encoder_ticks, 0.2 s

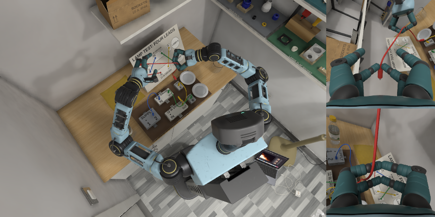R joints 71 44 -49 107 85 -57 51, 557 -43 406, 48 74 -47, 82 -19 54, 0, tips 19 -3 110, 19 8 111, -19 6 111, -19 -5 110. L joints 67 34 -16 112 76 -83 31, 517 109 544, 62 -71 -33, -50 -3 -87, 66, tips 19 41 131, 19 -41 131, -19 -9 127, -19 9 127. Torso joints 824. Base. Camera 61 284 1260, 31 -17 -94, -47 -88 0
2856,2552,1489,3265,3013,1395,2628,0,19,-3,110,19,8,111,-19,6,111,-19,-5,110,2811,2435,1865,3327,2909,1108,2401,66,19,41,131,19,-41,131,-19,-9,127,-19,9,127,824,0,0,2048

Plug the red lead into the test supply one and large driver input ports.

2831,2549,1466,3331,2903,1445,2870,0,19,3,106,19,-2,104,-19,-2,104,-19,4,104,2951,2392,1800,3229,2902,1083,2255,66,19,41,130,19,-41,131,-19,4,119,-19,-5,120,824,0,0,2048
